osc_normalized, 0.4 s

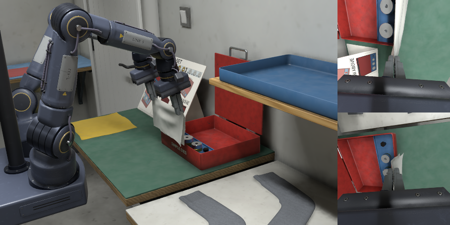R 489 -216 1052, 21 0 -98, -98 1 -21, 2. L 493 -12 1052, 21 0 -98, -98 1 -21, 2. Base. Camera -162 -1421 1514, 43 84 -32, 88 -47 -6

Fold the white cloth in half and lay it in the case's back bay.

[0.529, -0.239, 0.005, 0.004, -0.211, 0.017, 1.00, 0.513, -0.238, -0.002, -0.006, -0.204, 0.017, 1.00, 0.000, 0.000, 0.000]
